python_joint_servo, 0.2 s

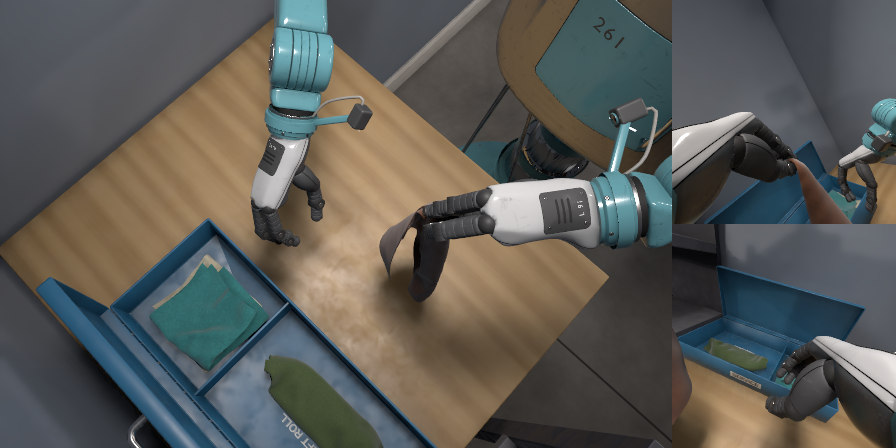R joints 58 50 -58 103 55 -54 61, 548 -174 1039, 2 47 -88, 100 -3 1, 31, tips 15 25 124, 21 70 126, 4 70 125. L joints 70 27 -53 121 35 -63 58, 491 -31 1253, 34 -54 -77, -74 35 -58, 0, tips 13 -40 125, 22 -50 126, 4 -50 126. Torso joints 390. Base. Camera 682 9 1773, -22 -20 -96, -69 72 1
right.servo_j([1.007, 0.871, -1.011, 1.804, 0.959, -0.935, 1.056])
right.gripper.move(0.031)
right.move_thumb(0.015, 0.025, 0.124)
right.move_index(0.021, 0.070, 0.126)
right.move_middle(0.004, 0.070, 0.125)
left.servo_j([1.222, 0.469, -0.921, 2.116, 0.616, -1.107, 1.006])
left.gripper.move(0.000)
left.move_thumb(0.013, -0.040, 0.125)
left.move_index(0.022, -0.050, 0.126)
left.move_middle(0.004, -0.050, 0.126)
torso.move(0.390)
base.move(0.000, 0.000, 0.000)

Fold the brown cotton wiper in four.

right.servo_j([0.977, 0.865, -1.000, 1.747, 1.127, -0.868, 0.962])
right.gripper.move(0.032)
right.move_thumb(0.015, 0.024, 0.124)
right.move_index(0.021, 0.070, 0.125)
left.move_thumb(0.017, -0.059, 0.118)
left.move_index(0.020, -0.037, 0.120)
left.move_middle(0.005, -0.044, 0.122)
